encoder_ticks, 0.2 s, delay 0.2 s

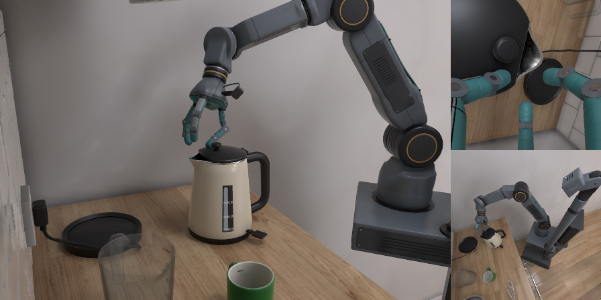R joints -21 27 86 16 67 -48, 553 314 228, 5 53 -85, 82 46 34, 42, tips 0 -28 146, 26 15 147, -26 15 147. Torso joints 540. Camera 189 1173 497, 31 -90 -30, -94 -33 2
1813,2353,3025,2233,2810,1499,42,0,-28,146,26,15,147,-26,15,147,540

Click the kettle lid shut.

1869,2293,3122,2367,2807,1433,46,0,-33,148,26,15,147,-26,15,147,539
